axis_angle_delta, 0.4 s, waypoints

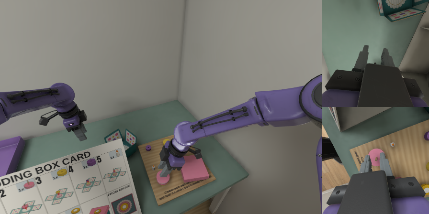R 446 -68 84, -3 38 -92, 100 7 0, 24. L 629 266 148, 2 -6 -100, -97 -24 0, 35. Base. Camera 136 -13 640, 79 -12 -61, -15 -99 0

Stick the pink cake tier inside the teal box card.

right position: 0.2 0.0 -3.0; rotation: -0.11 -0.99 0.13 0.3; gripper: 2.5
left position: -0.1 -0.1 0.0
base: 0.0 0.0 0.0
